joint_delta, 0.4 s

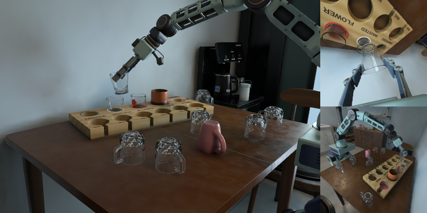R joints -2 45 9 65 24 33 -44, 803 185 203, 57 39 -73, -57 82 0, 74. Torso joints 240. Camera -81 898 373, 65 -71 -26, -73 -68 2

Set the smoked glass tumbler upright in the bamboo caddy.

R401607454374483433600490
